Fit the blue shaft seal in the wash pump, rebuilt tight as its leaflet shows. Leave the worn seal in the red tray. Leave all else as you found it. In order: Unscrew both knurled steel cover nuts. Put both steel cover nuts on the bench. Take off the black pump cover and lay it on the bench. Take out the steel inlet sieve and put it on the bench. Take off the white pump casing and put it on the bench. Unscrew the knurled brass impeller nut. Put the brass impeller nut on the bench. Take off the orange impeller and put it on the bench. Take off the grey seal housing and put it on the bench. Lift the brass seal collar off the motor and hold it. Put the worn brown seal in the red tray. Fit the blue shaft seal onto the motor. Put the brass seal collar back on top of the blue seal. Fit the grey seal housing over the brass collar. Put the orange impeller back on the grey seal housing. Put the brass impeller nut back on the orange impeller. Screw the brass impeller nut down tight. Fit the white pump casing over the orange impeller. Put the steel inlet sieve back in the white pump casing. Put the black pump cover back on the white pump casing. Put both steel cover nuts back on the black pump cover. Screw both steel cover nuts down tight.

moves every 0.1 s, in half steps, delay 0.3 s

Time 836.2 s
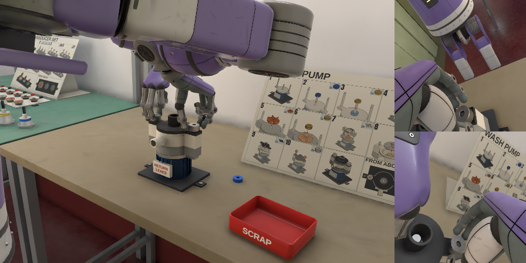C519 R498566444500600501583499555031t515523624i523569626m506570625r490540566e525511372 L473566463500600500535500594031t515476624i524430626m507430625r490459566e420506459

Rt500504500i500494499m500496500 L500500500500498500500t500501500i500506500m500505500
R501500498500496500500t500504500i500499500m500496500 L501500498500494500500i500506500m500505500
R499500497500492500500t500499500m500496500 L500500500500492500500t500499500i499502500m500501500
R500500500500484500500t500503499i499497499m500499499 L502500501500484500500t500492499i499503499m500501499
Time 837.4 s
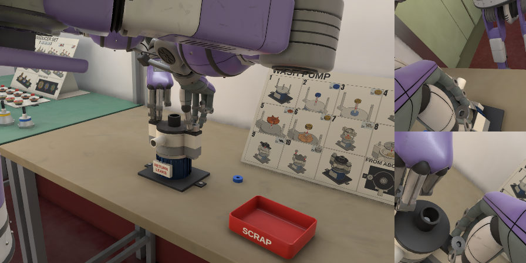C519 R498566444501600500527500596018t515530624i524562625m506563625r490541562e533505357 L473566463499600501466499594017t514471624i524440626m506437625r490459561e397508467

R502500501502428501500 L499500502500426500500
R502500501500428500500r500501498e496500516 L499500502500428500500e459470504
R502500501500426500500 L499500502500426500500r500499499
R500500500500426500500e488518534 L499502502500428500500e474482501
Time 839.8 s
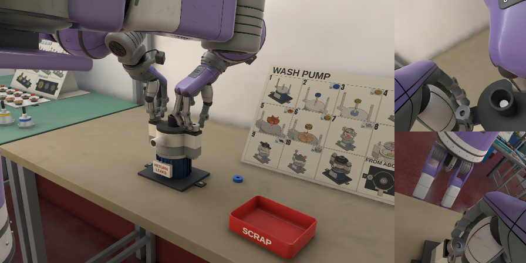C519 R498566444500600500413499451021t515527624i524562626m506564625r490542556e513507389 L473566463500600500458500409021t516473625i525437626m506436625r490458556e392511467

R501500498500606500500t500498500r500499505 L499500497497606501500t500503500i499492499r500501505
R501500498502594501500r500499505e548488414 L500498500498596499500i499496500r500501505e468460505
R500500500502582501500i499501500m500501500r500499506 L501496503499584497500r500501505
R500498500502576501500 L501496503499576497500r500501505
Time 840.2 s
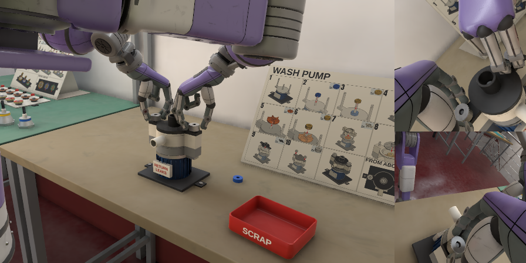C519 R498566444501600499402501520031t515523624i524569626m506569625r490541559e526506372 L473566463498600500409498459032t515477625i524430625m506431625r490459559e379505469

R500500500502574501500r500499503e521466454 L501500503498574499500
R500500500502572501500 L502498501498570499500
R500500500500570500500r500500501 L502498501498570499500e528512499
R498500499499568502500e507476483 L500500500498570499500
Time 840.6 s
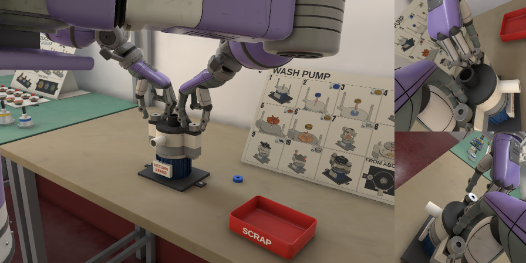C519 R498566444500600500429501571031t515524624i523570626m506569625r490540565e532501359 L473566463499600501401499515032t515477625i524430626m506430625r490460565e378501470

R498500499501568503500e505510482 L503500499498570499500
R498502499502568501500e503544483 L501500498498568499500
R500498500501576498500e495560493 L502498501501576498500
R502500501500594500500 L500502500502594501500
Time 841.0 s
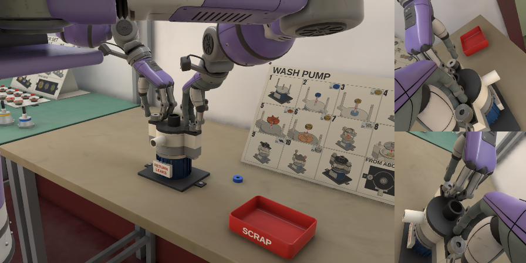C519 R498566444500600499471501596031t515524624i523570626m506569625r490540566e534497356 L473566463499600500421500561032t515477625i524430626m506430625r490460566e385505469

R503500502500608500500 L500502500502606501500
R503500504501612498500 L500502500500610500500e615498466
R499498502501604498500 L502500501500602500500
R499500502499584497500e468510569 L502500501502582501500
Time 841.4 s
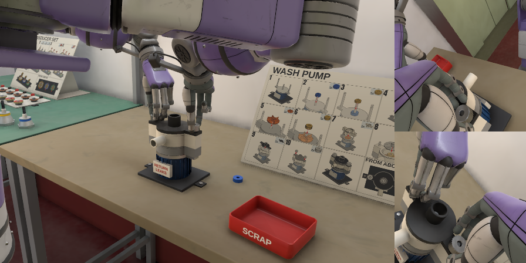C519 R498566444499600500535501594031t515524624i523570626m506569625r490540566e532508358 L473566463500600500474500596032t515477625i524430626m506430625r490460566e402507466

R500502500498554499500 L500500500503554502500
R500500500499526497500 L499500502503526502500
R499502497498508499500
L500500500
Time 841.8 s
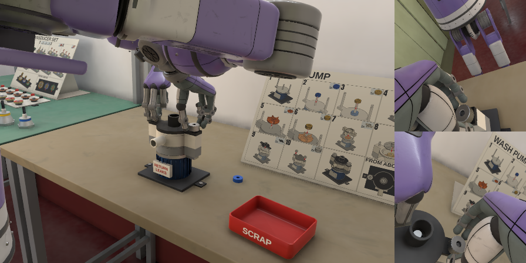C519 R498566445500600501582500558031t515524624i523570626m506569625r490540566e526511371 L473566463501600499532501595032t515477625i524430626m506430625r490460566e419506459

R500500500
Rt500505500i500494500m500496501 Lt500494500i500506500m500505500
hold
R500500500500498500500t500505500i500494500m500495500 Lt500495500i500507500m500505500
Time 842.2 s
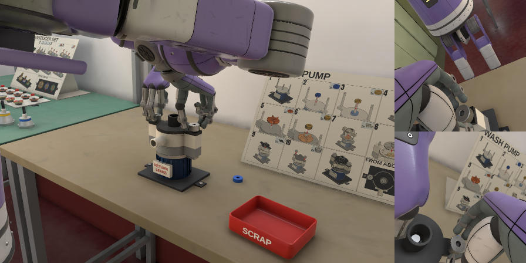C519 R498566444500600501584500555031t515524624i523570626m506569625r490540566e525511372 L473566463500600500535500594031t515477625i524430626m506431625r490460566e420506459

Rt500505500i500494500m500494500 L500500500500498500500t500500499i500507500m500505500
R500500500500496500500i500493500m500494500 L500500500500496500500i500507500m500505500
R500500500500492500500t500502499i500497499m500498499 L500502500500492500500t500498500i500503499m501500500
R500502500500486500500t500508497i499496498m500497497r500500498 L499502502500486500500t500492499i499503498m500501499r500500499
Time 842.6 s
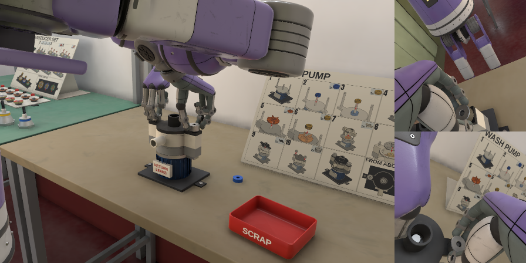C519 R498566444500600501583500556020t516529625i524564626m506564626r490540566e525511372 L473566463500600500535500594021t515473625i524437626m506436626r490460566e420506459

R498502499500474500500t500514496i499494497m500494497r500500497 L499500502500474500500t501486497i499505498m500504498r500500497
R500500500500452500500t500515495i499493497m500494497r500500497e522484464 L500500500500452500500t502484496i498508498m500507497e455500523
R500500500500422500500t500514496i499492497m500493497r500500497 L500500500500422500500r500500497
R500498500500400500500i499493498r500500497 L500500500500400500500i498509497m499508497r500500497
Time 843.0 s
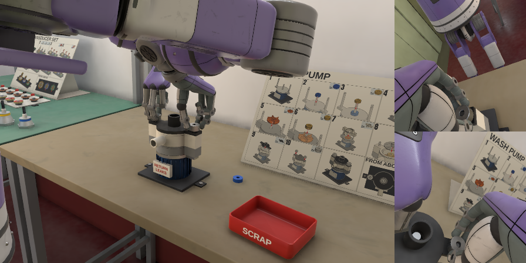C519 R498566444500600501577499564018t516530624i524562626m506563625r490540564e527511369 L473566463500600500525500597019t514471624i524438626m506437625r490460565e417506460

R501498498499394502500r500500497e526468437 L500500500500394500500e390500533
R501500498499398502500r500500497e519458458 L499500502499398497500r500500497
R500500500502412501500 L499500502499412497500
R500498500502422501500r500501498 L499500502499422497500r500499497
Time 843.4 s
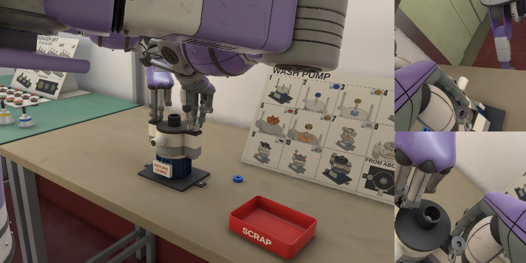C519 R498566444500600499521501598018t516530624i524562625m507563625r490540560e533505357 L473566463499600501460499592018t515471624i524439626m506437625r490460561e398507467

R500498500502426501500 L499500502500426500500e444474506
R502500501500430500500 L499500502500428500500e460458505
R502498501500428500500r500501499e492506523 L499500502500428500500r500499499
R500500500500428500500 L499502502501428498500
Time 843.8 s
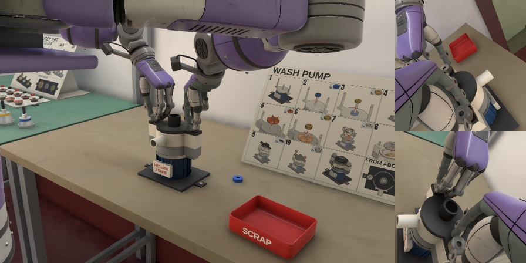C519 R498566444500600500463500593017t515530624i524562625m507564625r490541558e534500355 L473566463499600500415499553018t515471624i524439626m506437625r490459557e383504470

R500498500500428500500 L497502501500430500500e484484500
R500498500499430502500i498492498r500501499 L498502499500434500500t503485496r500499499e484522500
R499498502500428500500 L498502499502430501500e490554497
R499500502500414500500 L497500501502414501500
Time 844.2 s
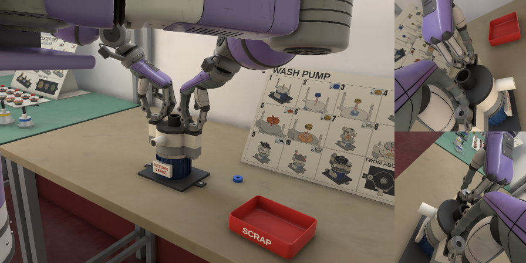C519 R498566444500600500422500562017t516530624i524562625m507564625r490542557e532503361 L473566463500600500400500504017t514471624i524439626m506437625r490458557e378496470

R500500500501400498500e450504589 L499500502502398501500
R500500500500390500500 L499502502502388501500
R497500501499394497500 L499500502503394499500
R497498501499410497500 L499500502503410499500
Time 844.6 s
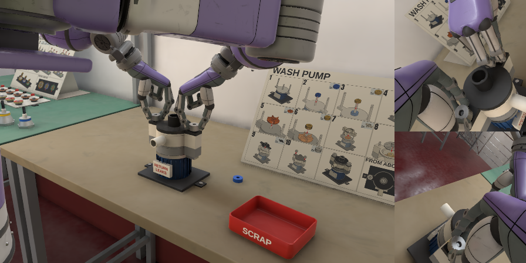C519 R498566444499600500400499505017t516530624i523562626m507563625r490543556e524506375 L473566463499600499416499446017t515470624i524438626m506437625r490457556e380505469

R497498501499434497500 L498500499502432501500
R498498499499464497500 L498500499501462503500
R500500500499486497500
hold
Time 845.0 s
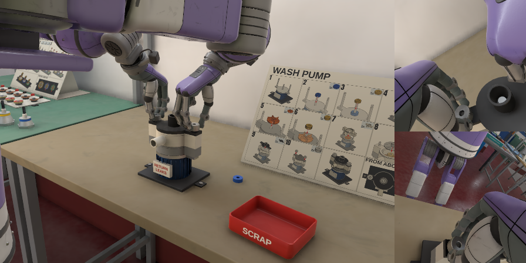C519 R498566444499600500419499442018t516529624i523561626m506562625r490543556e512506391 L473566463501600500469500405017t515470624i524439626m506437625r490457556e393511467

hold
R498498499501504498500t500511497i499495498m500496499e505492498 L498500499502504501500t501490497i499507498m500506498
R498500499500508500500t500504499i500498499m500499499e507492495 L498500499500510500500t500496499i500502499m500502499
R500500500500518500500t500499500i500501500m500501500 L498500499500520500500t500501500i500499500m500499500
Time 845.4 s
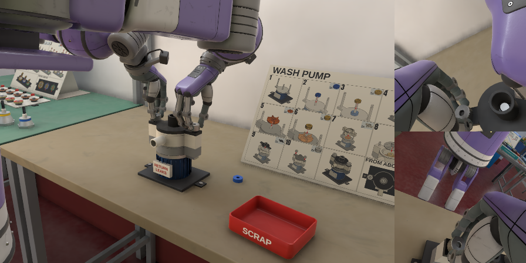C519 R498566444499600500420499440018t516529624i523561626m506562625r490543556e511506392 L473566463500600500471500404017t516470624i524439626m506437625r490457556e395512467

R500500500500534500500t500499500i500501500m500501500 L498500499500534500500t500501500i500499500
R500500500500564500500t500499500i500502500m500502500 L500500500500564500500t499502500i499499500m500498500
R500500500500594500500t500498500i500502500m500502500 L500502500500592500500t499502500i500498500m500498500e427474512
R500498500500606500500t500495500i499507500m500505500r500499502e569500406 L500500500500606500500t499505500i500494500m500494500r500501502
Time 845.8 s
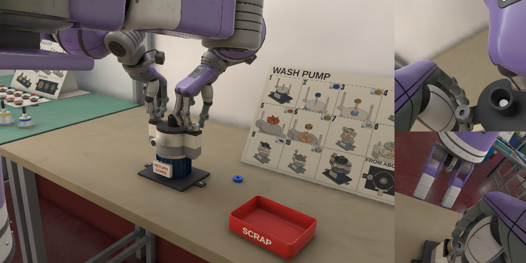C519 R498566444500600500410500457021t516527624i524563626m507564625r490543556e514506389 L473566463500600500452500412021t516472625i524436626m506436626r490457556e392511467

R501498498502604501500i500507500r500499505 L498500499498606499500t500504500i500493499r500501505
R501498498502596501500t500498500i500504500r500499505e549488413 L499498502498596499500t500502500i500496499r500503506e466464504
R500500500501582503500r500499506 L499498502498582499500r500502506
R502500501502576501500r500499505 L501498503498576499500i500501500m501500500r500501505
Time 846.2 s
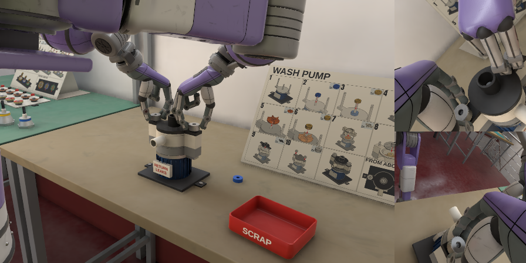C519 R498566444501600500404501529032t516523624i523570626m507569625r490542559e527506371 L473566463499600500405499468032t515477625i524430625m506430625r490458559e378505469

R500502500502572501500r500499504e519464458 L501500503498570499500
R500498500502572501500t499501500 L503498504498570499500r500500502
R500498500500570500500 L502498501498570499500e528512499
R498502499499568502500e506478485 L501500498498570499500
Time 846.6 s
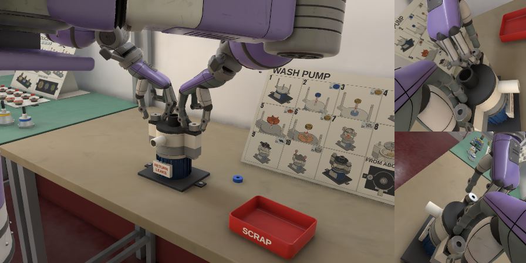C519 R498566444500600500434500575032t516523624i523570626m507569625r490540565e533501360 L473566463499600500402499521032t515476625i524430625m507430625r490460565e378501470

R498500499501566503500e505512482 L500500500501568498500
R498500499502566501500e503544483 L500500500501568498500
R500500500500576500500e496562495 L500500500500576500500
R503500502500594500500 L503500499500592500500
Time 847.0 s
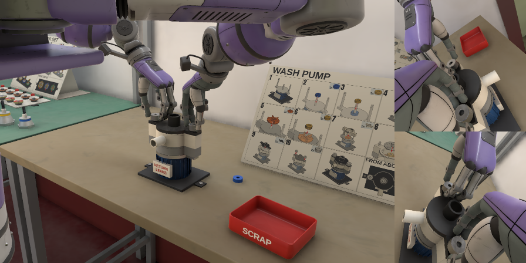C519 R498566444500600500472500596031t515524624i523570626m507569625r490540566e534497356 L473566463500600500421500561031t515476625i524430625m507430625r490460566e385505470

R503500502501606498500 L502502501502604501500
R501498503501612498500 L500502500502612501500e619494463
R499498502501604498500 L500500500501602503500
R499500502499584497500e465510570 L500498500501582503500
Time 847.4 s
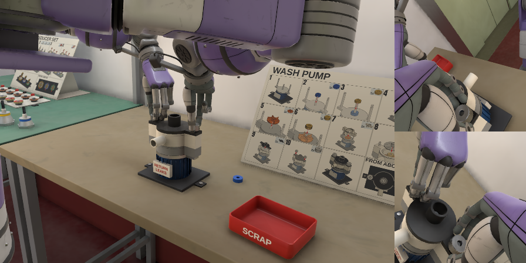C519 R498566444499600500535500594031t515524624i523570626m507569625r490540566e532507358 L473566463501600500473500596031t515476625i524430625m507430625r490460566e402507466

R500502500498556499500 L500500500502554501500
R500500500498526499500 L499500502503526502500
L499500502503508502500
L500500500
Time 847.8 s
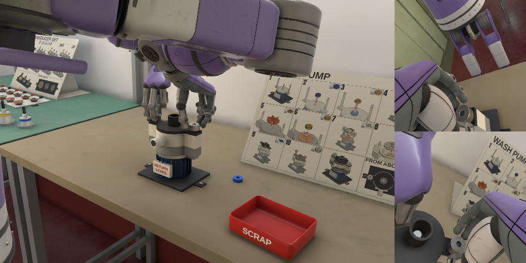C519 R498566445500600501582499557031t515524624i523570626m507569625r490540566e526511371 L473566463501600499532501595031t515476625i524430625m507430625r490460566e419506459

hold
Rt500505500i500495500m500495500 Lt500494500i500504500m500505500
hold
R500500500500498500500t500505500i500494500m500495500 L500500500500498500500t500495500i500505500m500506500
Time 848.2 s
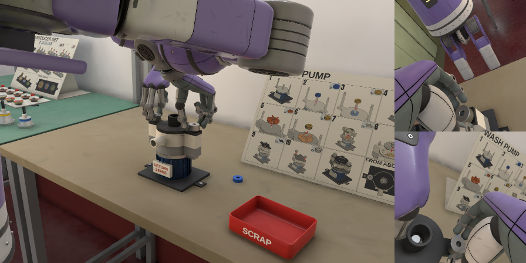C519 R498566444500600501584500555031t515524624i523570626m507569625r490540566e525511372 L473566463500600500536500593031t515476625i524430625m507430625r490460566e420506458

R500500500500496500500t500504500i500494500m500495500 Lt499500500i500505500m500506500
R500500500500496500500t500499500i500494500m499500500 L500500500500496500500i500505500m500506500
R500500500500494500500t500502499i500498499m500499499 L500500500500492500500i500505500m500500499
R500500500500486500500t501508497i499497498m500496498r500500499 L500502500500486500500t500497499i500501500m499502499
